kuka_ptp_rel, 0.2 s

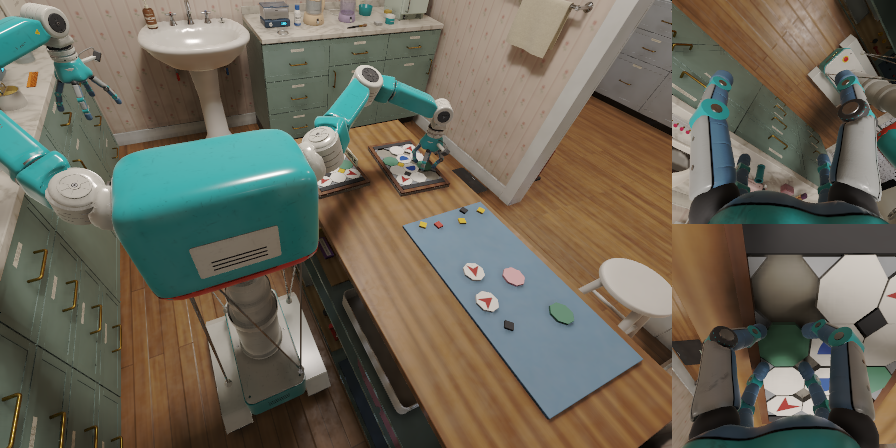R joints 93 61 124 78 74 72 24, 173 -763 33, -1 0 -100, 76 65 0, 54, tips 0 -34 123, 34 0 123, 0 34 123, -34 0 123. L joints 119 66 -93 83 -61 97 -49, 499 282 274, 0 0 -100, 0 -100 0, 126, tips 0 73 123, 73 0 123, 0 -73 123, -73 0 123. Torso joints 341. Base. Camera -598 10 768, 60 -32 -74, -41 -91 6

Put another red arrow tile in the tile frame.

R: PTP_REL {A1 1.79, A2 0.10, A3 -2.36, A4 1.06, A5 -0.67, A6 1.12, A7 -1.08}
R: GRIP(53.4)
